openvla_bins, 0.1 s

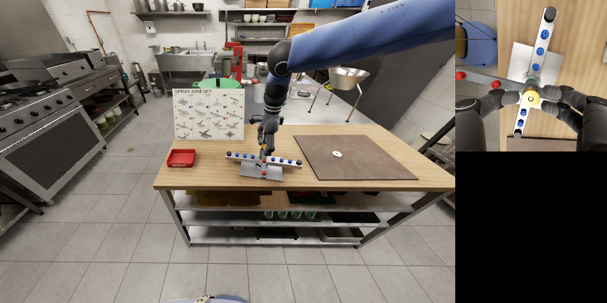R 167 -16 682, 0 76 65, 0 -65 76, 36, tips 0 -31 159, 15 28 160, -15 28 160. Base. Camera 1410, 0 -76 -65

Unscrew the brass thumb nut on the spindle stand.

128 128 128 128 128 128 50 128 132 128 128 124 128 128 124 128 128 128 128
